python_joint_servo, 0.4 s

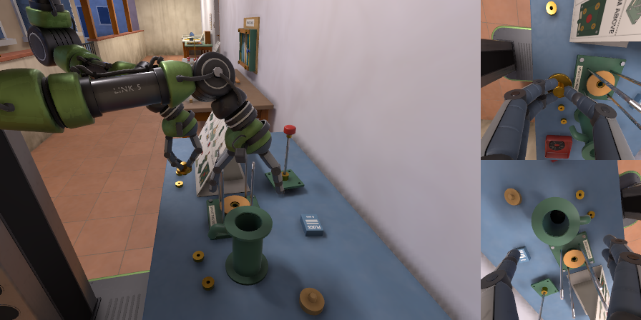R joints -16 -5 99 -23 -61 -142, 482 -148 948, 0 1 -100, -95 30 0, 126, tips 0 -73 145, 12 72 147, -12 72 146. L joints -42 -18 104 -31 -57 -129, 347 48 909, 1 1 -100, 100 -2 1, 7, tips 0 12 146, 12 -13 146, -12 -11 146. Torso joints 821. Base. Camera 378 -580 1259, 18 86 -49, 98 -20 1
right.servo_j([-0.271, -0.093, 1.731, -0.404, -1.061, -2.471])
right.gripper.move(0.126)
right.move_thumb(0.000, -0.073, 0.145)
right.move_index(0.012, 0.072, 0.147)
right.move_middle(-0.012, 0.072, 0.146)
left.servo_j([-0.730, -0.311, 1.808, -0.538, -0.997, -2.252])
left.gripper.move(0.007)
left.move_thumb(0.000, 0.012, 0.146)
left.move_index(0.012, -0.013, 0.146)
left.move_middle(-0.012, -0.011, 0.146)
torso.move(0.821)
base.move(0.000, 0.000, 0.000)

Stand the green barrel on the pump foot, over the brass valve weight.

right.servo_j([-0.209, -0.104, 1.675, -0.432, -0.993, -2.438])
left.servo_j([-0.635, -0.039, 1.812, -0.419, -1.201, -2.491])
left.gripper.move(0.000)
left.move_thumb(0.000, 0.000, 0.141)
left.move_index(0.012, -0.002, 0.142)
left.move_middle(-0.012, -0.002, 0.143)
